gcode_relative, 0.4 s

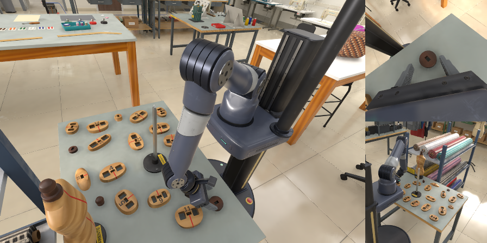R 294 219 793, -63 23 -74, 35 94 0, 70. Base. Camera 595 447 1448, -39 -65 -65, -89 45 9

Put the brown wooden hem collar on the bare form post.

G91 G1 X-2.1 Y1.7 Z-4.0 A0.0 B0.0 C-1.0 S70.0
